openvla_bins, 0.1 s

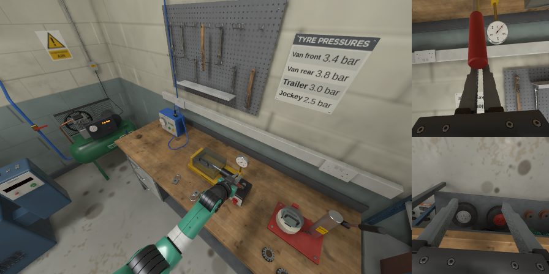R 82 649 576, 0 77 64, -77 -41 48, 80. L 156 189 684, 58 -13 80, -77 -40 49, 7. Base. Camera 1849, 0 -77 -64

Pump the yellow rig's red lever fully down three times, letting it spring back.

129 127 129 128 128 128 255 119 145 127 125 127 130 28 128 128 128
